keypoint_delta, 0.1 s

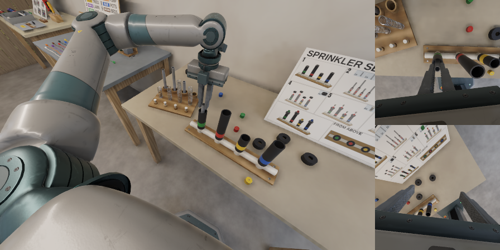R 566 150 240, 0 100 0, 9 0 -100, 128. L 65 384 428, 0 100 0, 88 0 -47, 16. Base. Camera 568, 0 77 64, 100 0 0

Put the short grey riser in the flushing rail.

R500500500 L499516500487500507515500492 B500500500
